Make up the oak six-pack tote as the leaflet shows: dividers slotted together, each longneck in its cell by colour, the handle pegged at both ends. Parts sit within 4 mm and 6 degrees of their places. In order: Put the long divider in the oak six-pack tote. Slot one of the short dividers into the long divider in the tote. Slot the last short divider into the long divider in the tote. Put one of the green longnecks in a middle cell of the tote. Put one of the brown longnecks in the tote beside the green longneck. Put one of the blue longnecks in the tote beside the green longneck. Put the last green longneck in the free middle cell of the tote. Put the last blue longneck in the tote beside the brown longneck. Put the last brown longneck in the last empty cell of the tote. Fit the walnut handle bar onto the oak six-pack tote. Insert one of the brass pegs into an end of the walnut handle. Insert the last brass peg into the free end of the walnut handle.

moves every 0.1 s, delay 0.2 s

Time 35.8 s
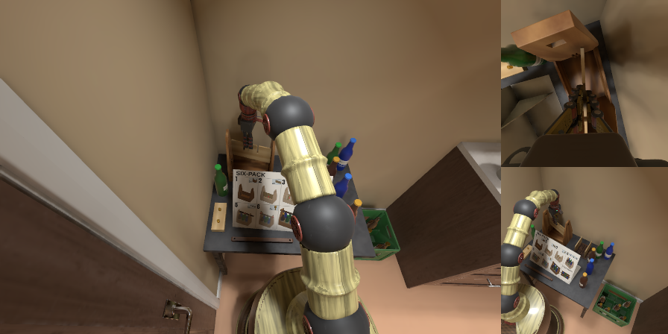C552 R500693436500600500528500596005e524578343

R502502498501489500500
R502503498500493500500
R502504499
R502504499
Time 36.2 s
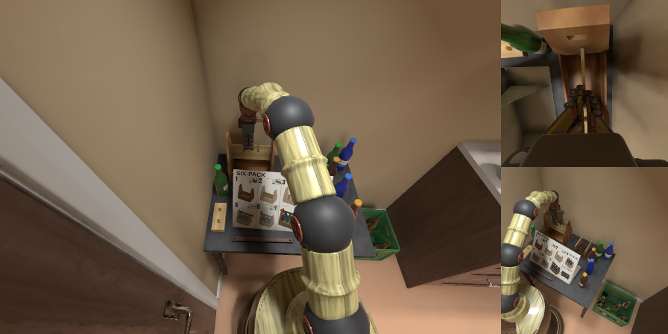C552 R501695435500600501506499600005e524578343

R501503499
R501503499
R501503499
R501502499
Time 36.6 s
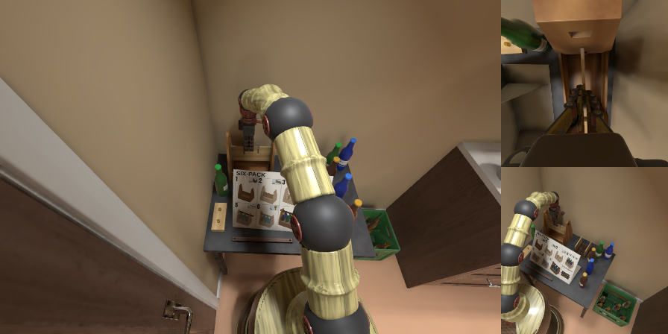C552 R501698435500600500504500600005e523579343

hold
hold
R501507498
R501517498
